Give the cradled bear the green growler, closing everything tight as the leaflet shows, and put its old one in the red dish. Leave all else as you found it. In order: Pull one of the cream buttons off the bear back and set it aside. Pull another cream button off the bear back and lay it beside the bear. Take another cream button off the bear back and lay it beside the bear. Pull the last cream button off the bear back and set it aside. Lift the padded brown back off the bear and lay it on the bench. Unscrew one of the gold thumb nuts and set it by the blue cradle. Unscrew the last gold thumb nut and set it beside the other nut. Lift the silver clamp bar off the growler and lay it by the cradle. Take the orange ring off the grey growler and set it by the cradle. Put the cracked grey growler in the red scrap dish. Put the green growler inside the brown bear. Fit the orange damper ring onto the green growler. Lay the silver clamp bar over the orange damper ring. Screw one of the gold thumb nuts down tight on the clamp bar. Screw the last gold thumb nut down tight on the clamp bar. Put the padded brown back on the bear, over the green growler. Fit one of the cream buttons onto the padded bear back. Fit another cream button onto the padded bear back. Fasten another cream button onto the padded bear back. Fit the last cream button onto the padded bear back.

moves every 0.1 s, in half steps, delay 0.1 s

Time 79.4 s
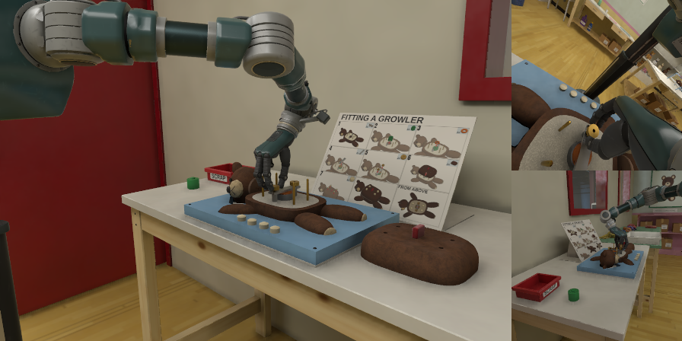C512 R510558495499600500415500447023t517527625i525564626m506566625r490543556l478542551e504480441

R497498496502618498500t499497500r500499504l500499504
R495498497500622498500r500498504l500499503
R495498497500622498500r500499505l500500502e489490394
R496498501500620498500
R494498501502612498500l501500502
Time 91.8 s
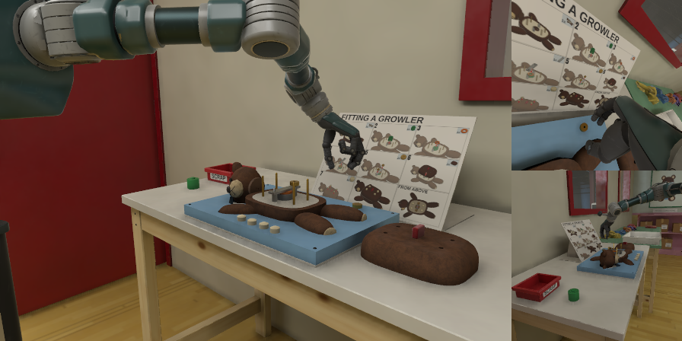C512 R553546501500600502600500495035t515522624i524572626m507572625r490539565l479539559e505473422

R399496524498612498500r500501501l500500501e500500612
R398500522498612498500e494502613
R408504520496600501500e487510596
R426512515496582501500e485522576
R453528508498552500500e489524551
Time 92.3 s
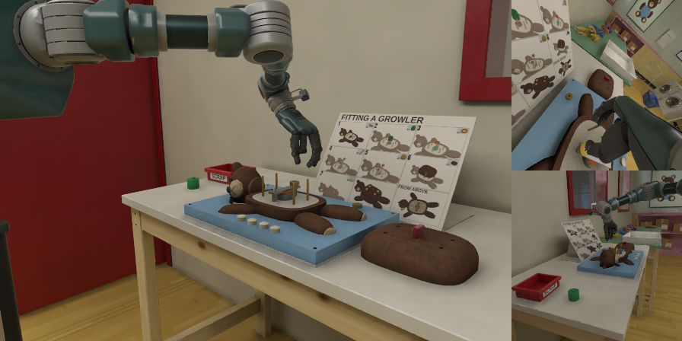C512 R529546507501600501555500416035t515522624i524572626m507572625r490540566l479539560e504473447

R474540503500526502500
R489530498
hold
hold
hold
R494516501498500500500
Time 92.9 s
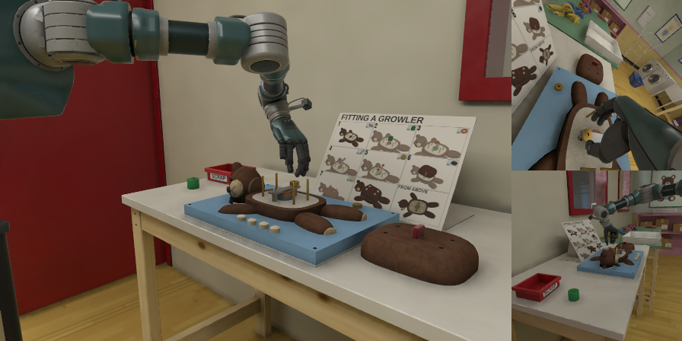C512 R524552508500600501539501408035t515522624i524572626m507572625r490540566l479539560e502477453

R494532503
R496534501
R498526500
R498514498
hold
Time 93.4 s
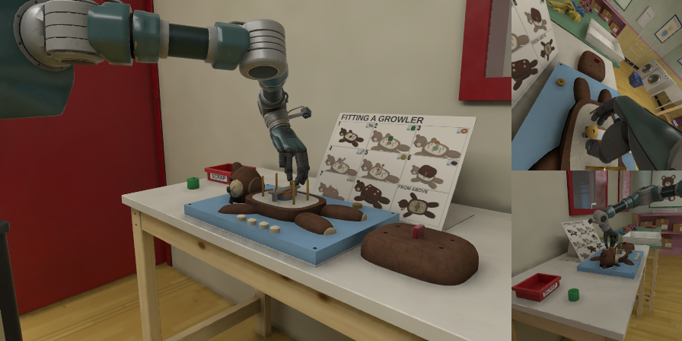C512 R524558508500600500539500408035t515522624i524572626m507572625r490540566l479539560e501481455

hold
Rt500502500i500496500m500497500
Rt500505500i500494500m500495500
Ri500494500m500495500
Rt500504500i500494500m500495500
R496498499t500504500i500494500m500495500
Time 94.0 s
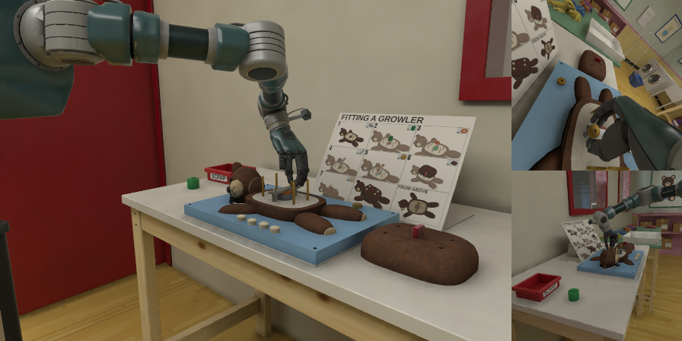C512 R524559508500600500539500408026t515526624i524566626m507567625r490540566l479539560e501481455

Rt500504500i500494500m500497500
Rt500504500i500498499m500500499
Rt500503499i499497499m500497499
Rt501510497i498493498m499493497r500500498l500500498
Rt502517495i498489497m499489496r500500497
R496498499500496500500t502518494i498488496m499489496l501500497
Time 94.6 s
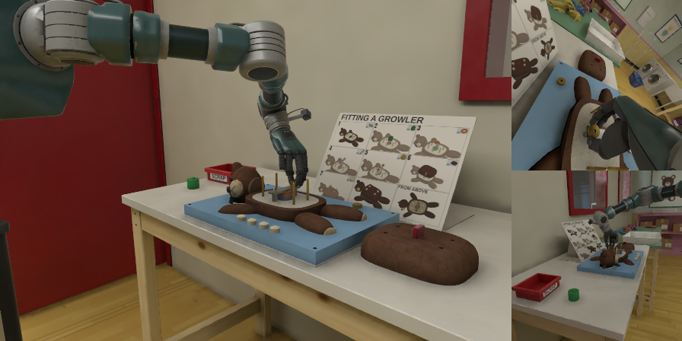C512 R524559508500600500539500408018t515530624i524562626m506564625r490540565l479539559e501481455

R496498499500472500500t502519494m500489496r500500497
R496498499500444500500r500500497l501501497
R496498499502412500500t501518494e514478451
R496498499502390502500r500500497l500500498
R496498499500380502500l500500498
